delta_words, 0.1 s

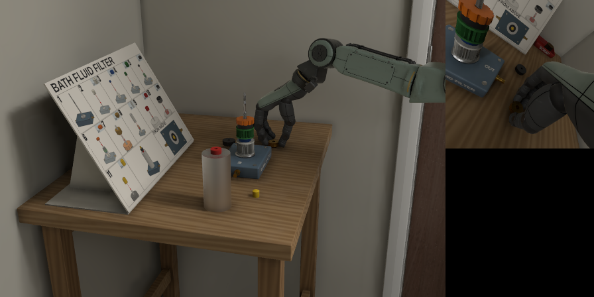R 122 502 1317, 0 100 0, -92 0 39, 21, tips 19 36 149, 27 77 151, 6 74 149, -16 72 145. Base. Camera 522, -1 37 93, 100 2 0

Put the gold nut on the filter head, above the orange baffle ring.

R right 1 down 2 tipaway 0 close 17t502517496i500488497m500498499r500498500 B500500500
